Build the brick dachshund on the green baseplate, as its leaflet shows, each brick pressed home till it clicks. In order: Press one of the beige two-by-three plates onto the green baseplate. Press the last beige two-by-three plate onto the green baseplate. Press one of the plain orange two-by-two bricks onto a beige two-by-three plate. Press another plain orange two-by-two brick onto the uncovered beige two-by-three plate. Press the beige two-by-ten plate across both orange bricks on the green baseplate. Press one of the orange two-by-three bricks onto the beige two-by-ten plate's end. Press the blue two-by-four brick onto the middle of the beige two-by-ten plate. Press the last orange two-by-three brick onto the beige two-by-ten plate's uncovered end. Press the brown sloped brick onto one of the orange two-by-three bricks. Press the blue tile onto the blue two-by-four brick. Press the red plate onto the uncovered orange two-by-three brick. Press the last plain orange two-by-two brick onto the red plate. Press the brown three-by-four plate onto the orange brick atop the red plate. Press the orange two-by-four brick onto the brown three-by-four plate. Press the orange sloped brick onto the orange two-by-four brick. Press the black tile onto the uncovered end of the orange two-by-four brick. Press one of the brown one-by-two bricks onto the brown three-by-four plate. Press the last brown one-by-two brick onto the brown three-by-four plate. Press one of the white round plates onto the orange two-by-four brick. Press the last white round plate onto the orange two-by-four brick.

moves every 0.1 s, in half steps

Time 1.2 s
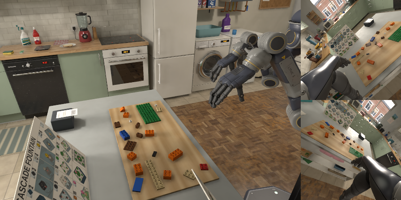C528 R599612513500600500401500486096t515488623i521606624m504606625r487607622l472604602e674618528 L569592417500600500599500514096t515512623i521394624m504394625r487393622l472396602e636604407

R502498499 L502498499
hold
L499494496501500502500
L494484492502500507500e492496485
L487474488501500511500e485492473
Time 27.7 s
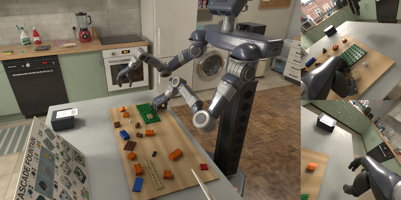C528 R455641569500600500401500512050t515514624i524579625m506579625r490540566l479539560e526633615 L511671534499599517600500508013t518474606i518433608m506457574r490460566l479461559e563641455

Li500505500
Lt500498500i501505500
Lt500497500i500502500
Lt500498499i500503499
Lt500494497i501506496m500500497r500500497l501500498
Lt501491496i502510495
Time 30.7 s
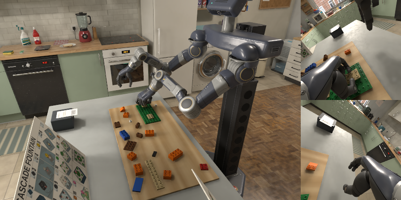C528 R455641569500600500401500512050t515514624i524579625m506579625r490540566l479539560e526633615 L486666543496598517595499530011t517472608i518437609m506455562r490457556l478458551e548631472

hold
L503504499498500499500
L504508500496500498500
L504510500
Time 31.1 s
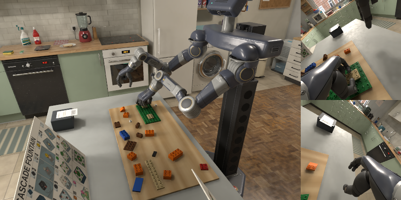C528 R455641569500600500401500512050t515514624i524579625m506579625r490540566l479539560e526633615 L486667543497599516595498530011t517472608i518437609m506455562r490457556l478458551e547631473

L502510496
L502506496
hold
hold
L502512496t501485492i503515492m500500501
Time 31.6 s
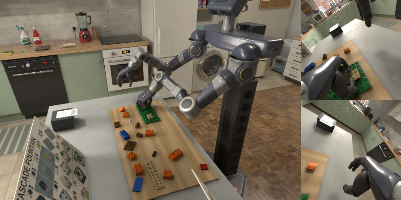C528 R455641569500600500401500512050t515514624i524579625m506579625r490540566l479539560e526633615 L486668543497599516595499530011t517472607i518437609m506455562r490457556l478458551e548632472

L502520496t501484491i503516491
L502524496
L501524498
hold
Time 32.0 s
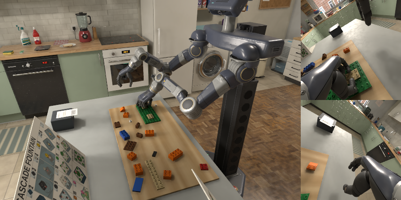C528 R456641569500600500401500512050t515514624i524579625m506579625r490540566l479539560e526633615 L487670543496599516595499530011t518472607i518437608m506455563r490457556l478458551e548633472

L501522498
L501522498497498496500
hold
hold
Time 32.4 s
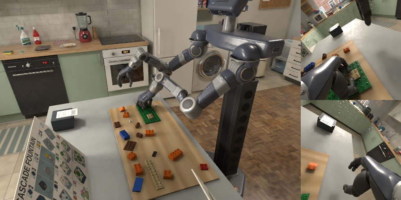C528 R456641569500600500401500512050t515514624i524579625m506579625r490540566l479539560e526633615 L487670543496599516595499530011t518472606i518437607m506455563r490457556l478458551e548632473

R500500482t500498500i500503500m500503500 L501514498t501488495i502513495
R502502461 L501506498t500496499i501505499
R505510439t500498500 L501502498t500501500i500499500
R507516422 L503500495t500503500i500498500
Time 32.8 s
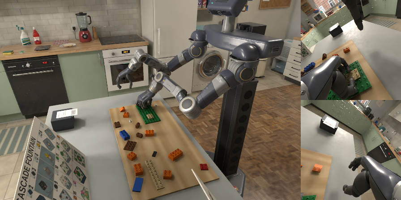C528 R456642562500600500401500512054t515513624i524581625m506582625r490540566l479539560e523633611 L486670543497599515595499530011t518472607i518437607m506455563r490457556l478458551e548632473

R510520408e473492452 L507490481500502500500t500504501i500496500e500494482
R511520400500500500500 L510480464t499505500i499495500
R511522397 L514478435498504499500t498510501i498488500m500501505r500502504l500501504
R511524397 L519482411496506498500t498510501i498488502m500500506r500501503l500501503
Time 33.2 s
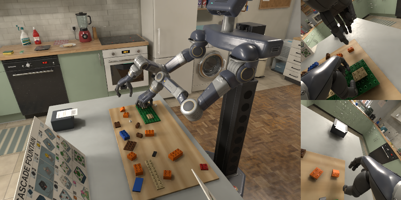C528 R457647543500600500401500512055t515512624i524582625m506582625r490540566l479539560e518632599 L487667537497599515596498529019t517477607i517432607m506455563r490457556l478458551e550633466

R508526403500500500500 L521482394496508498500t499507501m500500506r500502507l501502506e543512417
R508530412 L524484384496510498500m500500506r500501504l500500503e553508411
R507534434 L525482382496510500500m500501505r500500504l500500503e563508413
R507536456 L525482382496508500500r500500502l500500502e567506422
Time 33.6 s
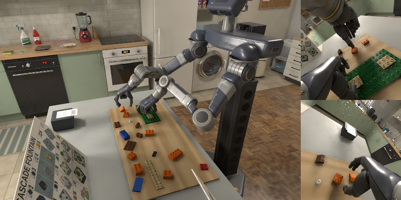C528 R458654522501600500401501512055t515512624i524582625m506582625r490540566l479539560e515631586 L493663510499599512597499522032t516486608i516421609m506456573r490459563l478460557e562635447

R504532479 L523482381496508500500r500500502e571502429
R503524495 L523482381496508498500m500500501r500500502e573498434
R502512501 L523482381496510498500r500500502l501500501e573494441
L523482381496510500500r500501501e574492448
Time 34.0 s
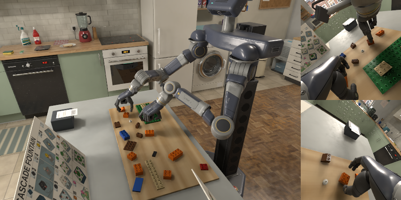C528 R459660519500600500401500512055t515512624i524582625m506582625r490540566l479539560e517633584 L498660484500600510599499516032t516486608i516421609m506456574r490459565l478460558e578635433

L523482381496508500500e572488456
L524482380496508498500l500501501e570484462
L524482380496508500500e564482468
L523482381494508499500e559482472
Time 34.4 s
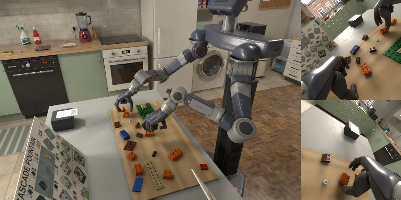C528 R459660519500600500401500512055t515512624i524582625m506582625r490540566l479539560e517633584 L502656461501600507599499510032t516486608i516421609m506456574r490460566l479461559e595633424

L524482384494510499500e550480477
L523482383496510500500e547478479
L525482382496508500500e539478482
L525482382496508500500e531476484
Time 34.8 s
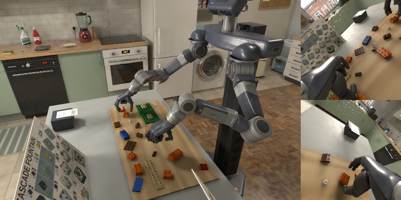C528 R459660519500600500401500512055t515512624i524582625m506582625r490540566l479539560e517632584 L507653434501600504600499503032t516486608i516421609m506456574r490460566l479461560e605628419

L522484389496508500500e522476484
L520484397496508500500e512476486
L518486414496508500500e506480489
L515490431497506501500e502484492
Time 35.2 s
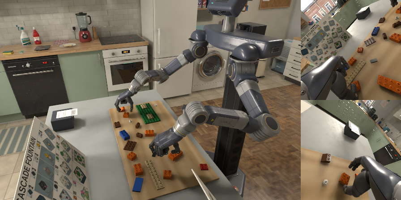C528 R459660519500600500401500512055t515512624i524582625m506582625r490540566l479539560e517632584 L511649410501600501600499497032t516486608i516421609m506456574r490460566l479461560e609623416

L512498455e500492496
L507504474498502499500e499496497
L503502490
hold
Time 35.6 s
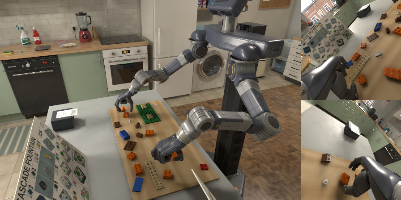C528 R459660519500600500401500512055t515512624i524582625m506582625r490540566l479539560e517633584 L513649401501600500600499495032t516486608i516421609m506456574r490460566l479461560e610622416

L501498503
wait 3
L502498505
R500500504 L501498507
hold
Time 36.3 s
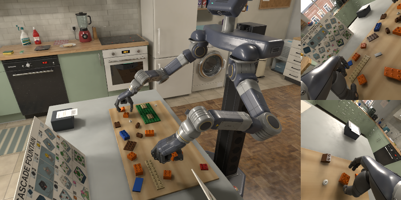C528 R459660519500600500401500512055t515512624i524582625m506582625r490540566l479539560e517633585 L513649401501600500600499495032t516486608i516421609m506456574r490460566l479461560e610622416

hold
hold
R503508504t500506500i500495500m500496500
R505516503500502500500
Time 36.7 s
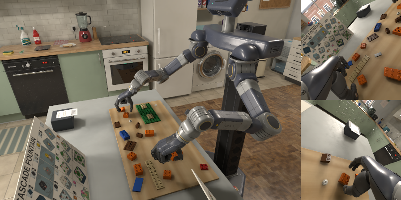C528 R459661519500600500401500512053t515513624i524581625m506581625r490540566l479539560e517633585 L513649401501600500600499495032t516486608i516421609m506456574r490460566l479461560e609622416

R505524503i500495500m500496500
R504528502t500504500i500495500m500496500
R503524504t500503500m500496500e504506505
R501516503499500502500t500503500i500496500m500496500e502502505
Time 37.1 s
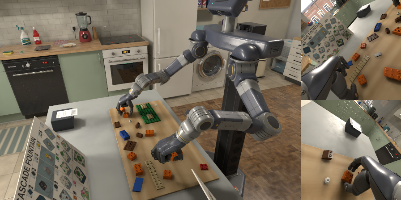C528 R459666519501600500401500513041t515519624i524574625m506575625r490540566l479539560e518635585 L513649401501600500600499495032t516486608i516421609m506456574r490460566l479461560e609622416

R501508503t500503500i500496500m500496500
Rt500504500i500496500m500496500
Ri500496500m500496500
Rt500504500i500496500m500496500
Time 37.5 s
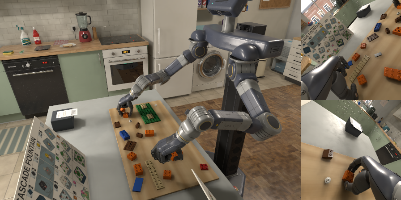C528 R459667519500600500401500513033t515523624i524570625m506571625r490540566l479539560e519635586 L513649401501600500600499495032t516486608i516421609m506456574r490460566l479461560e609622416

Rt500504500i500496500m500496500
Rt500499500i500501500m500496500
R501494503t500505499i499498500m500499500
R501490503t501517496i499492498m500494498r500500498l500500498
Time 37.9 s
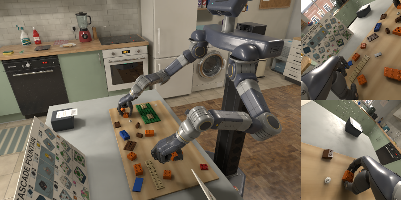C528 R459667519500600500401500513030t515523625i524568625m506567625r490540566l479539560e519635586 L513649401501600500600499495032t516486608i516421609m506456574r490460566l479461560e609622416

R501484503t503529491i498486496m500489495r500500497
R501480503t503530489i498485495m500486494r500500497l501500497
R501486503t503530489i498484495m499485494r500500497
Rr500500497l501501497
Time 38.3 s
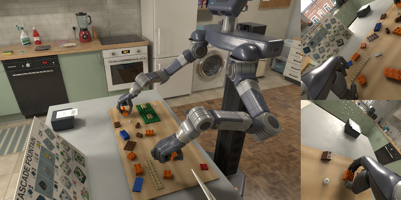C528 R459664519500600500401500513026t515527624i523567625m506567625r490540563l479539557e518634585 L513649401501600500600499495032t516486608i516421609m506456574r490460566l479461560e609622416

Rr500500497
Rr500500497l500500498
R504498505r500501497l500500498
R513492514500496500500
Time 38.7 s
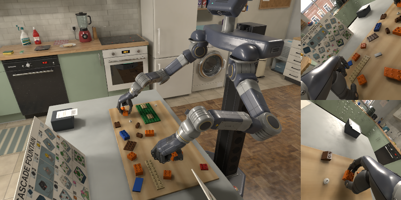C528 R459664519500600500401500513026t515527624i523567625m505567625r490540560l479539554e518634585 L513649401501600500600499495032t516486608i516421609m506456574r490460566l479461560e609622416

R524488524500490500500r500501498l500501498
R537488537498484499500
R548490550498478499500
R557490559500474500500r499501499l500501499e544528568
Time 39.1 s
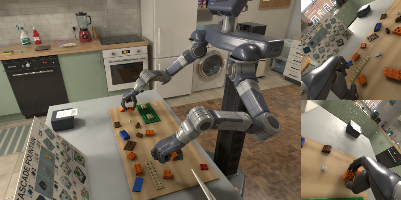C528 R465662525500600499400500504026t515527624i523567625m505567625r490541557l479540552e523639594 L513649401501600500600499495032t516486608i516421609m506456574r490460566l479461560e609622416

R563488565500472500500e552528572
R563490565500472500500e560528567
R559492560498472499500r500501499l500501499
R550494551498476499500
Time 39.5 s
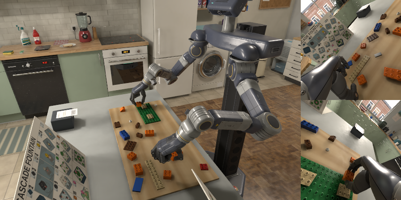C528 R480660540499600499402499480026t515527624i523567625m505567625r490542556l478542551e536645609 L513649401501600500600499495032t516486608i516421609m506456574r490460566l479461560e609622416

R541498539501482498500
R526508525501488498500
R511512513
R504508505
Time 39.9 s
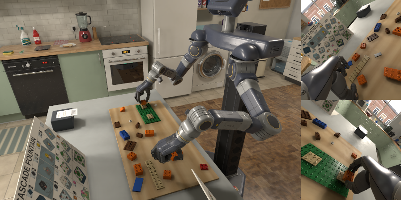C528 R486661546500600498404500471026t515527624i523567625m505567625r490542556l478542551e545649613 L513649401501600500600499495032t516486608i516421609m506456574r490460566l479461560e609622416

hold
hold
R501500503
hold
R502506501500498500500
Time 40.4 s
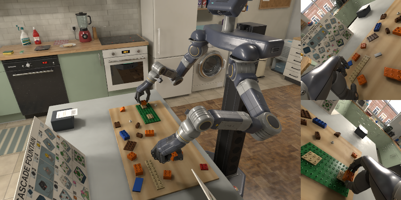C528 R486661546500600499404500471026t515527624i523567625m505567625r490542556l478542551e546649613 L513649401501600500600499495032t516486608i516421609m506456574r490460566l479461560e609622416

R502512501502498501500
R501514503
R500510504
R500506504
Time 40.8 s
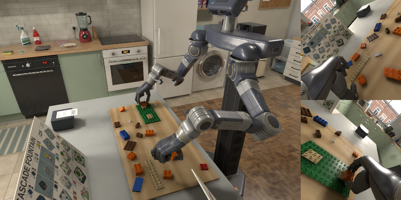C528 R486663546500600499404499470026t515526624i524567625m505567625r490542556l478542551e547650613 L513649401501600500600499495032t516486608i516421609m506456574r490460566l479461560e609622416

hold
R501504503500500500500
hold
hold
R501510503
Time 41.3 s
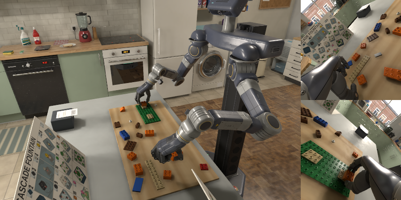C528 R486663546499600499405499470026t515526624i524567625m505567625r490542556l478542551e548650613 L513649401501600500600499495032t516486608i516421609m506456574r490460566l479461560e609622416

R501514503
R501514503
R501514503e503500504
R501512503
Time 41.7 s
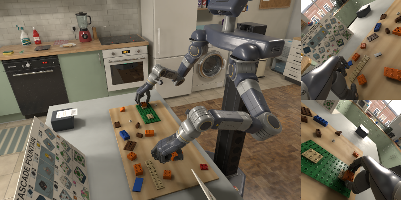C528 R486664546499600499405498470026t515526624i524567625m505567625r490542556l478542551e549650613 L513649401501600500600499495032t516486608i516421609m506456574r490460566l479461560e609622416

hold
hold
R501506503t501516496i499492498m500493498 L499506502t500498500i500501500
R501500503t500501500i500500501m500499500 L497516501499500502500t500495499i500504499m500500497r500499498l500499498
R501498503t500499500i500501500m500501500 L499534502t500499500i500501500m500500499r500499500l501500500
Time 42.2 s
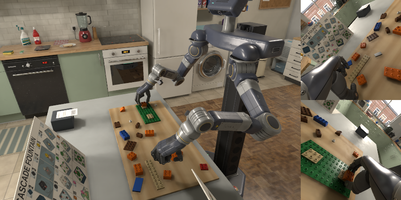C528 R486664546499600499405499470027t515525624i524567625m506568625r490542556l478542551e548650613 L513651401501600500600499495029t516484608i516423609m506456574r490460565l478461559e609623416

R501494503t500498500i500503500m500503500 L501550503t500497499i500502499m500500498r500500499l500500499
R502478505500498500500t500497500i500504500m500504500 L503552504501500503500t500502500i500498499m500500502r500500501l500500501
R503460511500496500500t500492500i500508500m500508500r500499502l500499501 L503544504t500502499
R510454532500486500500t500490500i500509500m500509500r500497503l501497503 L502530501r500500501
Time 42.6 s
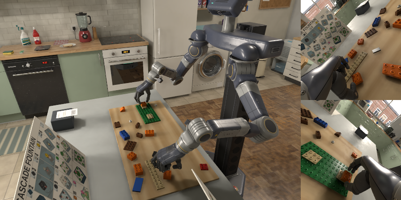C528 R486660547500600499405499469037t515521624i524572626m506573625r490542556l478542551e545648614 L513662401500600500600500495029t516484607i516422608m506456574r490460565l478461559e610629420

R514454559500476500500t500493500r500499506l501498506 L502520501
R517454579500468500500r500499504l501499503e529480556
R520452587501464498500m501501500r500500503l500500502 Le500494496
R520452587501464498500r500500502l500500502
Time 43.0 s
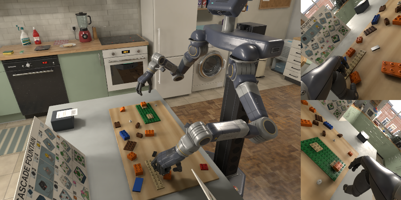C528 R489650562500600500414500449050t515514624i524579626m506579625r490540562l478540555e551644625 L513665401500600500600500495030t516484607i516422608m506456574r490460566l478461560e611630420

R520456583501464498500r500500502
R518464570501470498500r500500502 L500500500
R513472557501476498500r500500502l500500502
R509484539500482500500r500500502
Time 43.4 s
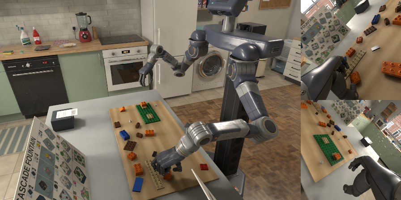C528 R493642577500600500428501431050t515514624i524579626m507579625r490540564l478540558e556640633 L513665401500600500600500495030t516484607i516422608m506456574r490460566l478461560e611629420

R507494526500488500500r500500502
Rl501500501
R503500504
hold
hold
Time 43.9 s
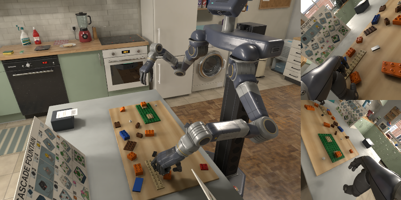C528 R493641581500600500432501427050t515514624i524579626m507579625r490540566l479539559e557639634 L513665401500600500600500495030t516484607i516422608m506456574r490460566l478461560e611629420

hold
hold
L503498499
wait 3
L502504501500504500500t501495500i501505500
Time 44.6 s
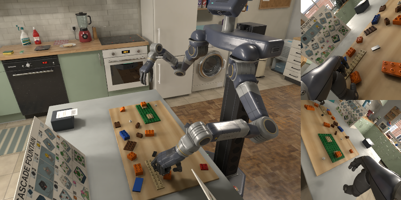C528 R493641581501600500432501427050t515514624i524579626m507579625r490540566l479539559e557639634 L513665401500600500600500495030t516484607i516422608m506456574r490460566l478461560e611629420

L504510500500510500500
L504514500i501505500
L502514501500504500500t500496500i500505500
L502512501i500505500
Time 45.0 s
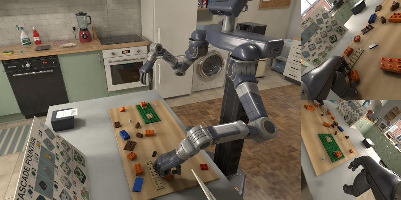C528 R493641581501600500432501427050t515514624i524579626m507579625r490540566l479539559e557639634 L513668401500600500599500489021t516479607i517429608m506456574r490460566l478461560e610630421

L502510501i500505500
Li501505500
Lt501497499i501505500
Lt501496499i501505500
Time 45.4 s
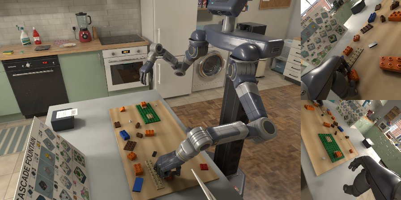C528 R493641581501600500432501427050t515514624i524579626m507579625r490540566l479539559e557639634 L513669401500600500599500489016t517477607i518434608m506456574r490460566l478461560e610631421

Lt500500499i500501499
Lt500496499i500504498m500500498r500500499l501500499
Lt500496498i501505497m500500497r500500497l501500498
Lt500494498i501506497m500500497l501500497
